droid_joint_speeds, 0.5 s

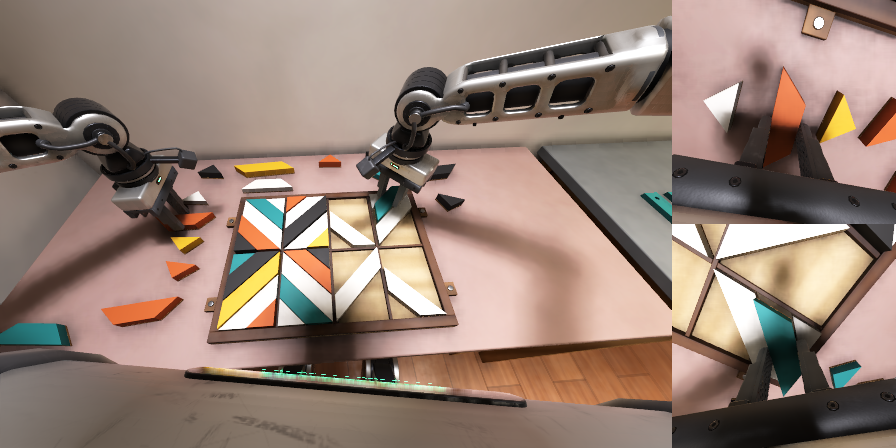R joints 102 27 -113 101 -87 69 -71, 445 -87 54, 8 1 -100, 60 80 5, 30. L joints 103 76 -118 112 -93 74 -44, 375 360 28, 0 0 -100, -99 -17 0, 30. Torso joints 352. Base. Head 4 55. Camera 112 5 414, 57 4 -82, 7 -100 0

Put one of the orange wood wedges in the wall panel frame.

[-0.03, -0.07, -0.02, -0.08, 0.03, 0.05, -0.01, 0.82, 0.00, 0.00, 0.00, 0.00, 0.00, 0.00, 0.00, 0.82, 0.000, 0.000, 0.000, 0.000, 0.00, 0.00]
